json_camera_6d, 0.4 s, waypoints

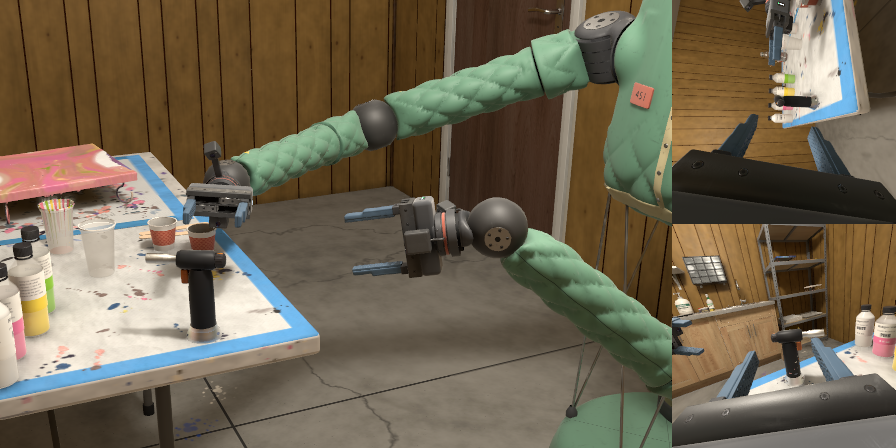R -203 -10 1445, 1 32 -95, -100 -6 -3, 74. L 32 30 1316, -97 12 20, 15 97 18, 70. Camera 629, 0 -94 -34
{"right": {"position": [-0.203, -0.010, 1.445], "rotation": [0.067, -0.946, -0.317, -0.998, -0.062, -0.028], "gripper": 0.074}, "left": {"position": [0.032, 0.030, 1.316], "rotation": [0.178, -0.203, 0.963, 0.154, 0.972, 0.177], "gripper": 0.070}}

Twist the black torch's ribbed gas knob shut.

{"right": {"position": [-0.197, -0.038, 1.465], "rotation": [0.071, -0.970, -0.234, -0.997, -0.071, -0.011], "gripper": 0.074}, "left": {"position": [0.031, 0.030, 1.317], "rotation": [0.175, -0.204, 0.963, 0.153, 0.972, 0.178], "gripper": 0.070}}
